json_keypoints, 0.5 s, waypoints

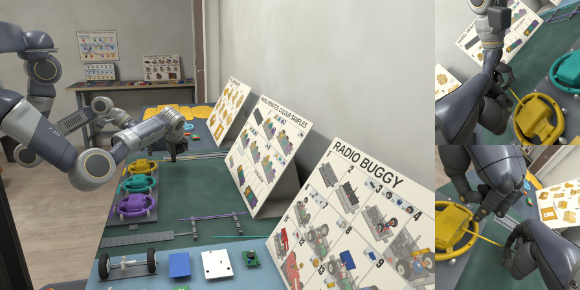R 501 137 35, 2 8 -100, 11 99 8, 0, tips 18 39 106, 20 51 108, 7 44 68, -10 41 61, -22 40 55. L 411 150 72, 24 1 -97, -93 29 -23, 0, tips 21 -44 80, 17 -48 125, 6 -43 75, -10 -40 66, -22 -39 60. Base. Camera 492 -911 473, 15 93 -34, 99 -17 -2
{"right": {"points": [498.8, 127.7, 154.4, 499.7, 127.5, 34.0, 501.9, 147.3, 35.7], "thumb": [17.5, 39.0, 105.9], "index": [19.5, 51.0, 107.8], "middle": [6.6, 43.7, 68.4], "ring": [-10.0, 41.2, 60.8], "little": [-21.8, 40.4, 55.0]}, "left": {"points": [382.1, 149.1, 188.1, 401.7, 152.7, 69.3, 420.3, 147.0, 73.9], "thumb": [20.8, -44.2, 80.4], "index": [17.1, -48.3, 124.7], "middle": [6.1, -43.3, 74.8], "ring": [-9.8, -39.8, 66.0], "little": [-22.3, -38.6, 59.9]}, "base": [0.0, 0.0, 0.000]}

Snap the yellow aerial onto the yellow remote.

{"right": {"points": [499.0, 127.1, 149.8, 499.8, 127.1, 29.4, 502.0, 147.0, 31.1], "thumb": [18.3, 42.3, 104.2], "index": [19.9, 47.6, 105.7], "middle": [6.6, 43.7, 68.5], "ring": [-10.3, 41.4, 60.1], "little": [-21.1, 40.5, 54.1]}, "left": {"points": [378.0, 135.0, 181.6, 403.8, 138.7, 64.0, 422.4, 133.8, 69.6], "thumb": [21.2, -43.7, 80.4], "index": [16.9, -47.8, 124.4], "middle": [5.8, -42.8, 74.9], "ring": [-9.8, -39.8, 65.9], "little": [-21.8, -38.6, 59.6]}, "base": [0.1, -0.2, 0.000]}
